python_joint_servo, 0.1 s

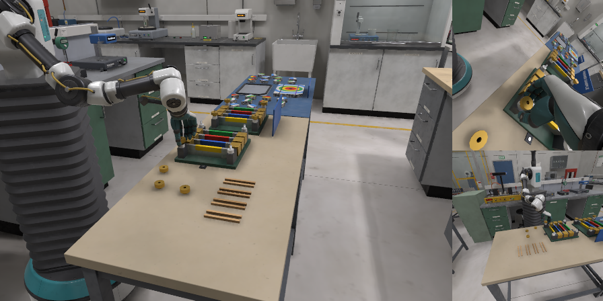R joints 36 27 64 59 -95 -76, 519 -352 934, 0 0 -100, 33 94 0, 35, tips 15 22 125, 21 72 125, 4 71 125, -12 72 122, -27 74 109. Torso joints 459. Base. Camera 448 -1401 1381, 20 88 -43, 97 -23 -1
arm.servo_j([0.626, 0.468, 1.123, 1.023, -1.666, -1.334])
arm.gripper.move(0.035)
arm.move_thumb(0.015, 0.022, 0.125)
arm.move_index(0.021, 0.072, 0.125)
arm.move_middle(0.004, 0.071, 0.125)
arm.move_ring(-0.012, 0.072, 0.122)
arm.move_little(-0.027, 0.074, 0.109)
torso.move(0.459)
base.move(0.000, 0.000, 0.000)

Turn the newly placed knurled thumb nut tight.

arm.servo_j([0.655, 0.459, 1.082, 1.015, -1.704, -1.399])
arm.gripper.move(0.034)
arm.move_thumb(0.015, 0.021, 0.125)
arm.move_ring(-0.012, 0.071, 0.122)
